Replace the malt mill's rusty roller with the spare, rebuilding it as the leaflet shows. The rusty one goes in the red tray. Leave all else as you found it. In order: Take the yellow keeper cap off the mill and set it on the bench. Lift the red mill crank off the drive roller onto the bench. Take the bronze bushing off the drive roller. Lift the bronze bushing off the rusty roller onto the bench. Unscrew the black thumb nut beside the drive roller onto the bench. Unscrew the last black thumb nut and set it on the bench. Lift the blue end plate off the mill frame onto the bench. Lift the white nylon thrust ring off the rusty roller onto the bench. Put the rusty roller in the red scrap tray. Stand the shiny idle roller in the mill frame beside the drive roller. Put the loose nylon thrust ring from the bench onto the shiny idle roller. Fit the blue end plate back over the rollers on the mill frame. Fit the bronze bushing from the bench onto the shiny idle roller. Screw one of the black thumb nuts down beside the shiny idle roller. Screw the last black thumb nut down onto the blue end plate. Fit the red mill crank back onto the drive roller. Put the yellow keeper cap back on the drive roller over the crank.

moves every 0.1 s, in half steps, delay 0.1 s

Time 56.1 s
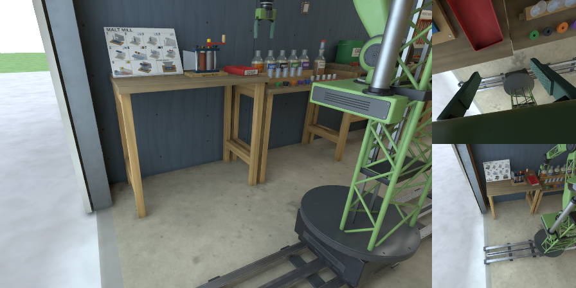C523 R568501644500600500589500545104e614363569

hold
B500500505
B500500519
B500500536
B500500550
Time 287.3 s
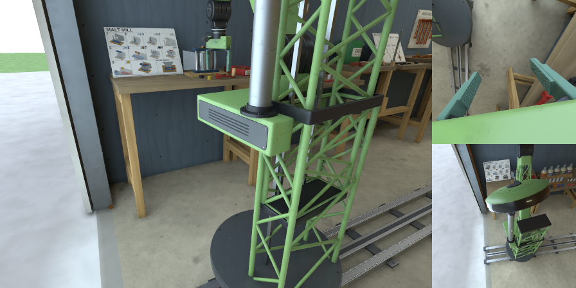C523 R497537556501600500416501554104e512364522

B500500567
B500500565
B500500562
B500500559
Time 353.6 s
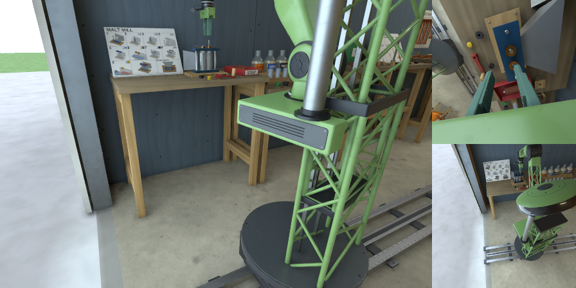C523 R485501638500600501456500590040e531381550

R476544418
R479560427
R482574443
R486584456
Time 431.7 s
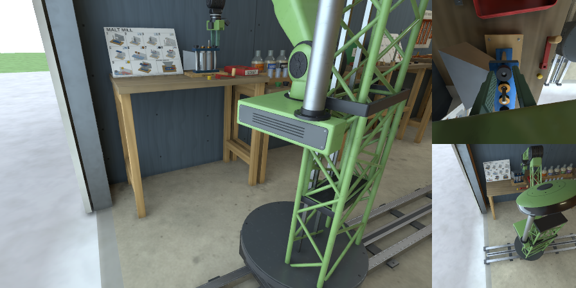C523 R497516652500600500570500429032e534389563

R500500500500422500500
R500500500500422500500
R500500500500422500500
R500500500500420500500
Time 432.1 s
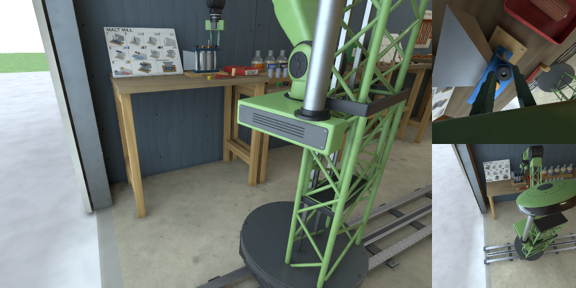C523 R497516652500600500598500481032e534389563

R500500500500420500500
R500500500500422500500
R500500500500422500500
R500500500500420500500
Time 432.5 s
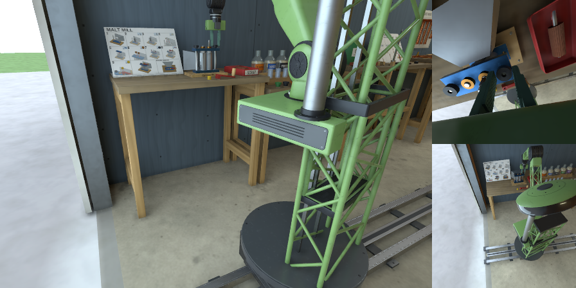C523 R497516652500600500591500541032e534389563

R500500500500420500500
R500500500500422500500
R500500500500422500500
R500500500500422500500
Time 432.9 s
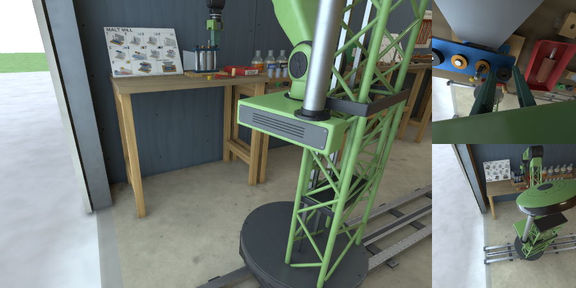C523 R497516652500600500551500586032e534389563

R500500500500422500500
R500500500501420499500
R500500500501420499500
R500500500500422500500
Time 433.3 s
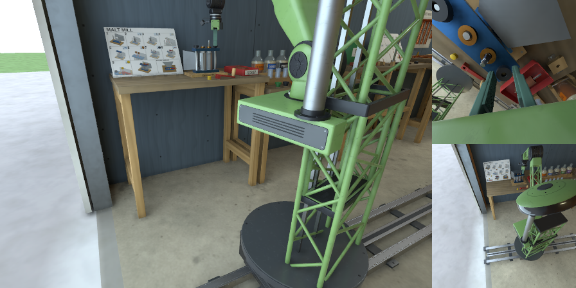C523 R497516652501600500493500600032e534389563

R500500500500422500500
R500500500500422500500
R500500500500422500500
R500500500500420500500
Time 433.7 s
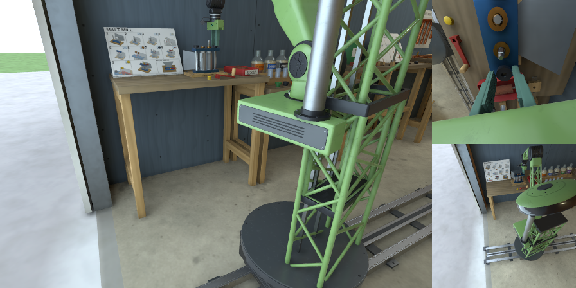C523 R497516652500600500437500578032e534389563

R500500500500420500500
R500500500500422500500
R500502500500422500500
R500500500500420500500
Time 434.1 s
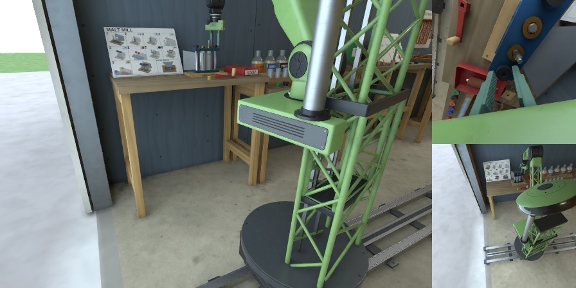C523 R497516652500600500404500528032e534389563

R500500500500428500500
R500500500500458500500
hold
hold
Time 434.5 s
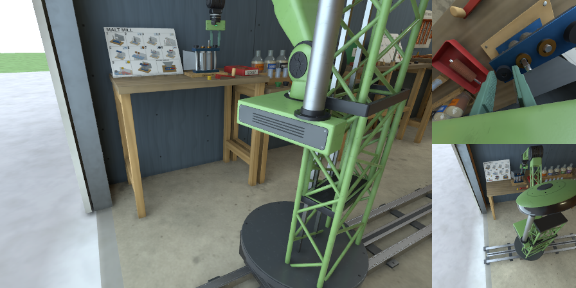C523 R497516652500600500401500486032e534389563

R500500500500500500468
hold
hold
hold
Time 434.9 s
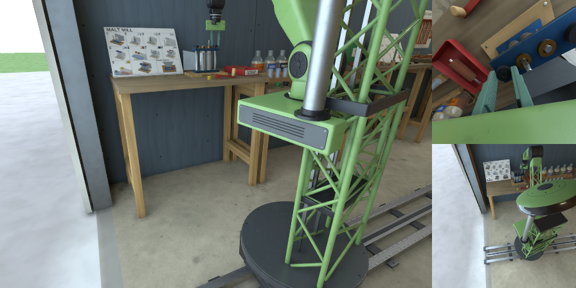C523 R497516652500600500401500486028e534389563

R500500500500502500500
R500500500500522500500
R500500500500554500500
R500500500500574500500
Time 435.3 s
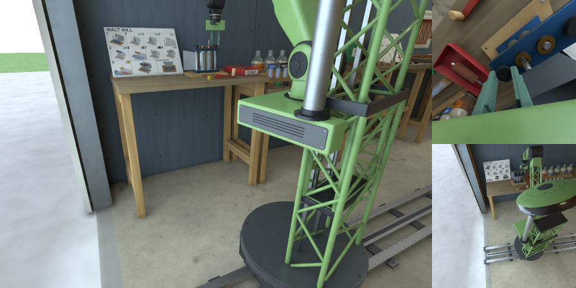C523 R497516652500600500400500499027e534389563

R500500500500578500500
R500500500500578500500
R500500500500580500500
R500500500500580500500
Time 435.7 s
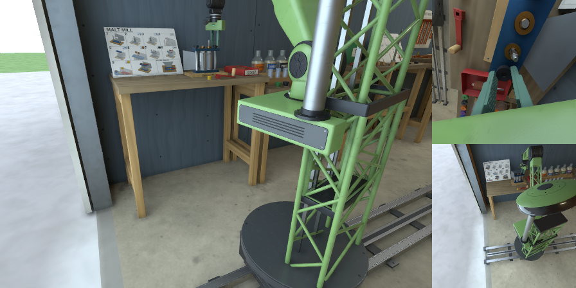C523 R497516652500600500417500556027e534389563

R500500500500578500500
R500500500500578500500
R500500500500580500500
R500500500500580500500
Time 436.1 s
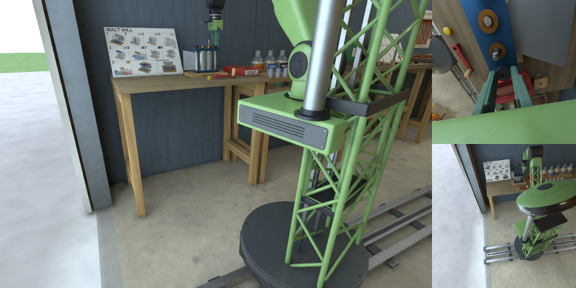C523 R497516652500600500464500593027e534389563

R500500500500578500500
R500500500500578500500
R500500500500580500500
R500500500500580500500
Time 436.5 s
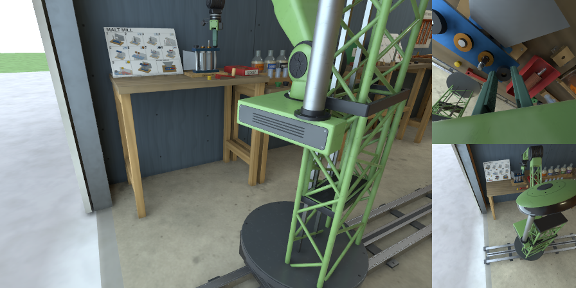C523 R497516652500600500524500597027e534389563

R500500500500578500500
R500500500500578500500
R500500500500580500500
R500500500500580500500
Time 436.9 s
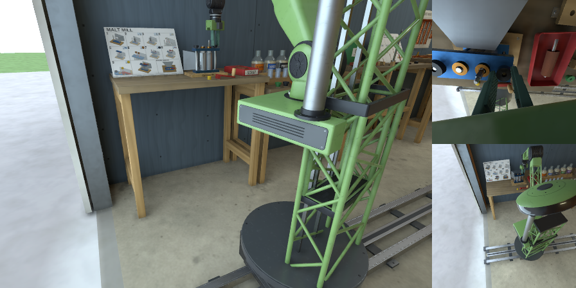C523 R497516652500600500575500566027e534389563

R500500500500578500500
R500500500500578500500
R500500500500580500500
R500500500500580500500
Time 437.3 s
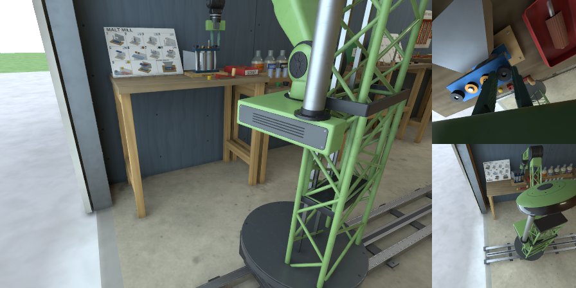C523 R497516652500600500599500511027e534389563

R500500500500578500500
R500500500500578500500
R500500500500580500500
R500500500500580500500
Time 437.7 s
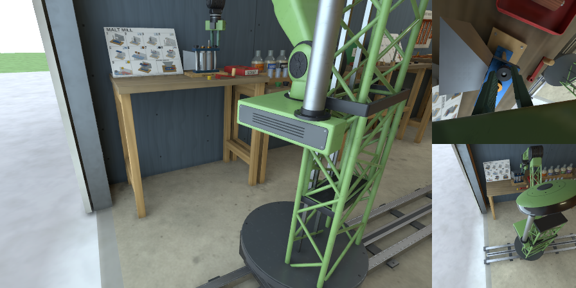C523 R497516652500600500588500452027e534389563

R500500500500578500500
R500500500500578500500
R500500500500578500500
R500500500500580500500
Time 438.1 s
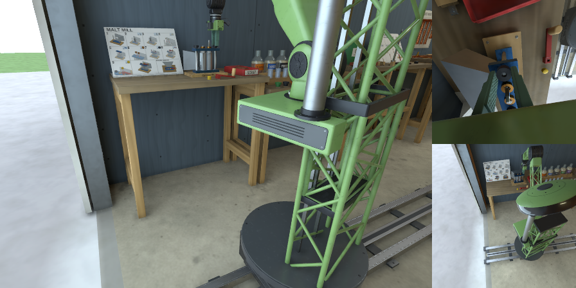C523 R497516652500600500544500410027e534389563

R500500500500580500500
R500500500500578500500
R500500500500578500500
R500500500500580500500
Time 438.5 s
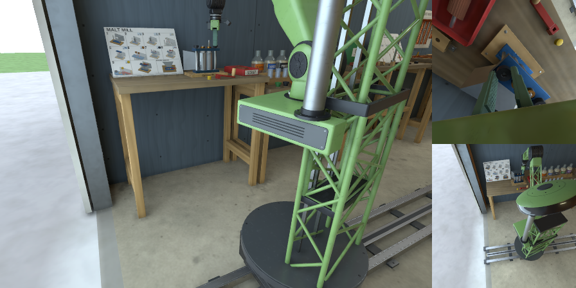C523 R497516652500600500485500401027e534389563

R500500500500580500500
R500500500500578500500
R500500500500576500500
R500500500500552500500
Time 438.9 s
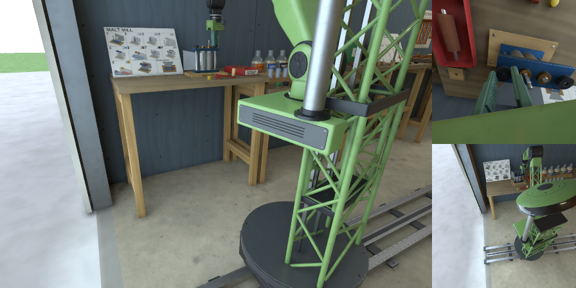C523 R497516652500600500431500427027e534389563

R500500500500520500500
hold
hold
R500500500500500500510
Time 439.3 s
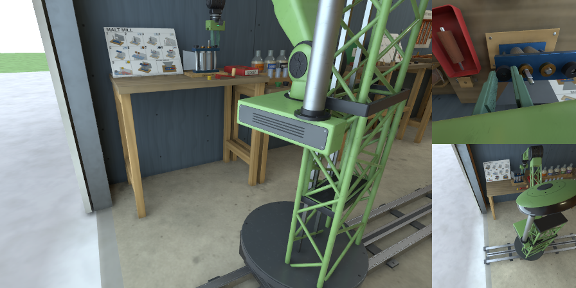C523 R497516652500600500421500439027e534389563

R500500500500500500505
hold
hold
R500500500500486500500
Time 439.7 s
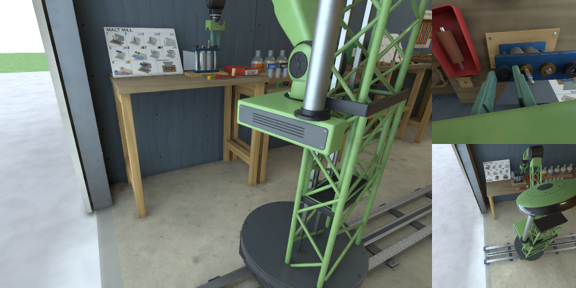C523 R497516652500600500420500439032e534389563

R500500500500456500500
R500500500500430500500
R500500500500420500500
R500500500500420500500
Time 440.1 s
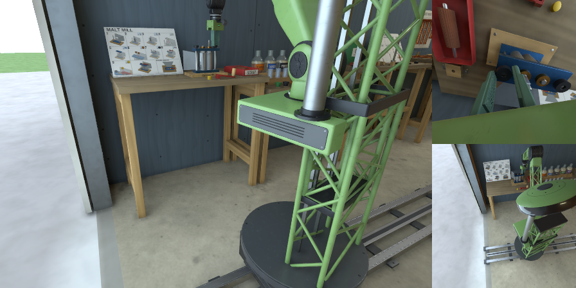C523 R497516652500600500449500414032e534389563

R500500500500420500500
R500500500500420500500
R500500500500420500500
R500500500500420500500
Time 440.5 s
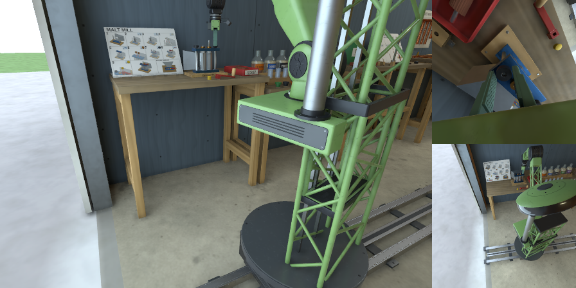C523 R497516652500600500509500400032e534389563

R500500500500420500500
R500500500500420500500
R500500500500418500500
R500500500500418500500
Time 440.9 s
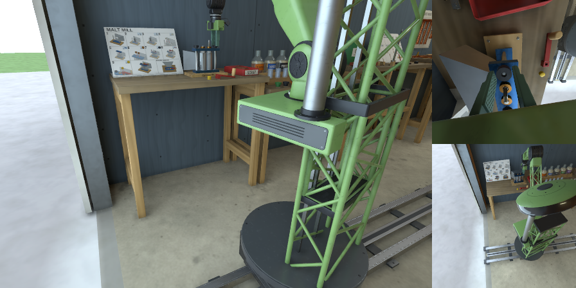C523 R497516652500600500565500424032e534389563

R500500500500420500500
R500500500500420500500
R500500500500420500500
R500500500500420500500
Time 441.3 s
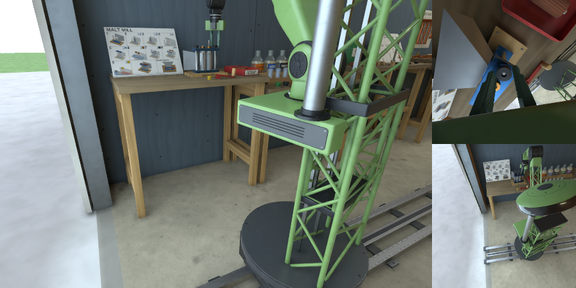C523 R497516652500600500597500476032e534389563

R500500500500420500500
R500500500500420500500
R500500500500420500500
R500502500500420500500
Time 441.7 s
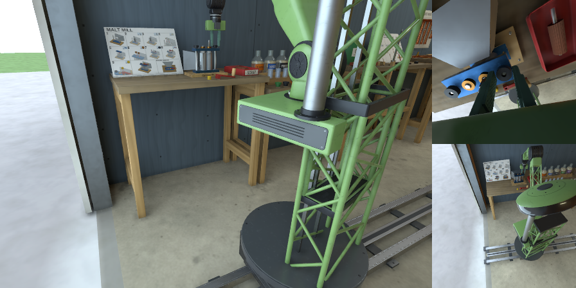C523 R497516652500600500593500537032e534389563

R500502500500420500500
R500504500500420500500
R500504500500420500500
R500504500500420500500
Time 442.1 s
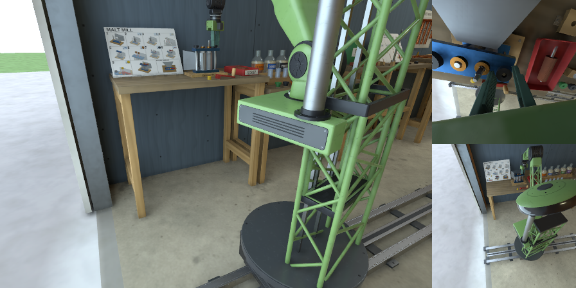C523 R497517652500600499554500584032e534389563

R500502500500432500500
R500500500500464500500
hold
hold
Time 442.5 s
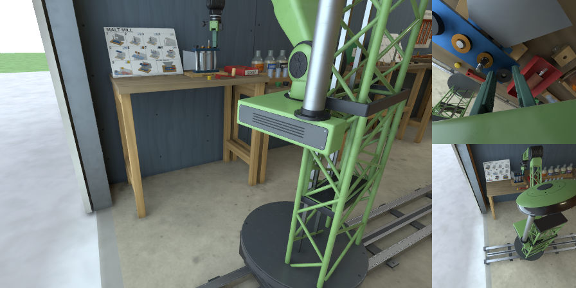C523 R497517652500600499518501598032e534390563

R500500500500500500468
hold
hold
hold
hold
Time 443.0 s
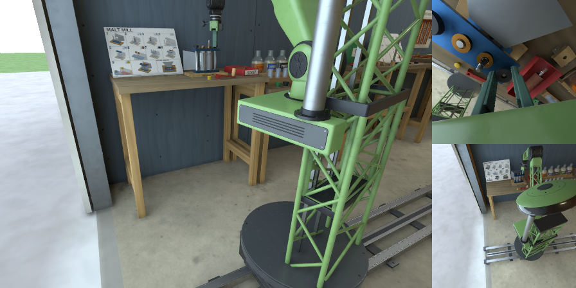C523 R497517652500600499517501598028e534390564

hold
R500498500500502500500
R500498500500528500500
R500498500500560500500
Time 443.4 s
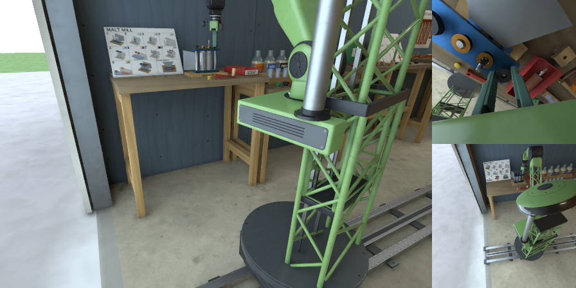C523 R497517652500600499518501598028e534390564

R500498500500574500500
R500498500500578500500
R500498500500580500500
R500498500500578500500
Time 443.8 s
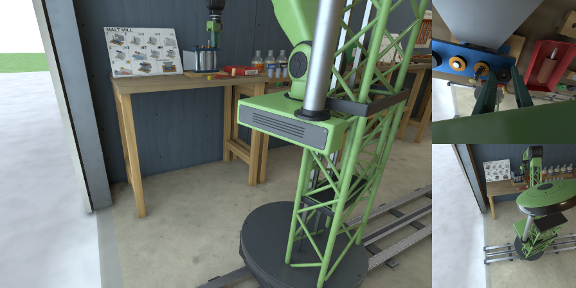C523 R497517652500600499565500576028e534390563

R500498500500578500500
R500498500500578500500
R500498500500578500500
R500498500500580500500
